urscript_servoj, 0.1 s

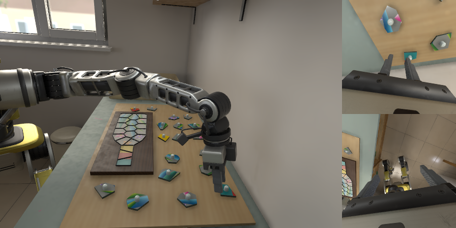R joints 155 29 -110 93 -35 103 -120, 320 -118 331, 0 0 -100, 0 -100 0, 110. L joints 103 38 -117 30 -73 77 -159, 611 485 69, 20 11 -97, -51 86 0, 33. Torso joints 224. Base. Camera 848 118 431, -72 57 -39, 60 80 7
servoj([2.7022, 0.5100, -1.9267, 1.6173, -0.6035, 1.8017, -2.1010]) # right
rq_move(0) # right
servoj([1.8057, 0.6653, -2.0483, 0.5323, -1.2739, 1.3521, -2.7783]) # left
rq_move(179) # left
set_torso([0.224])
set_base([0.000, 0.000, 0.0000])

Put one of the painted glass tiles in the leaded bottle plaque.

servoj([1.8312, 0.6884, -2.0642, 0.5524, -1.3010, 1.3321, -2.6988]) # left
set_base([0.000, 0.000, 0.0001])
